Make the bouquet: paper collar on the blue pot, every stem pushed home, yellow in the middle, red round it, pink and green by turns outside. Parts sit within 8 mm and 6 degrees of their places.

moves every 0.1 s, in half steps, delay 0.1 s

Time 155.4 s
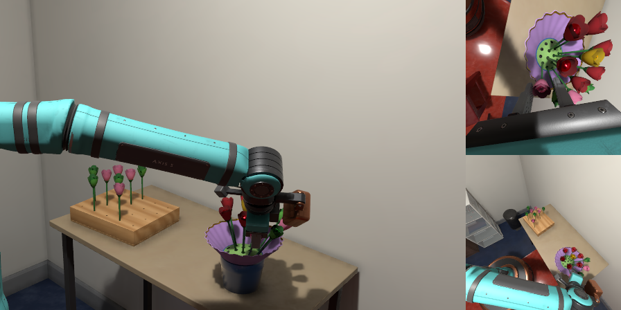C518 R524634508503587549505451587039

R449416515492496498500
R423440552488496501500
R404466583486494501500
R394480598486494501500
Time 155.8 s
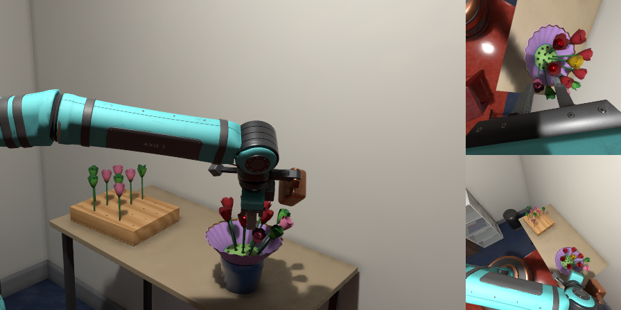C518 R519622508503589546504454589039

R392484602486494499500
R391484603486494498500
R392486604486494498500
R393488603486494500500
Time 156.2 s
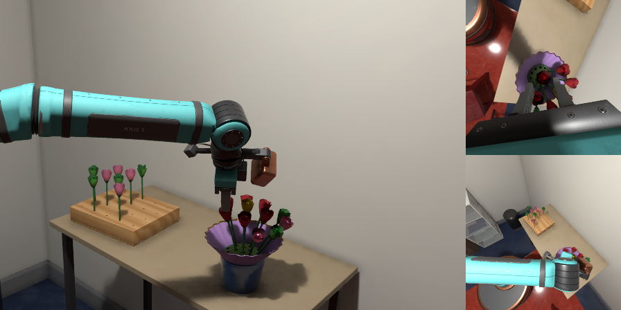C518 R503620524502592539501461592039

R392492604486494500500
R393496603486494500500
R390500604488494500500
R391502603488494500500
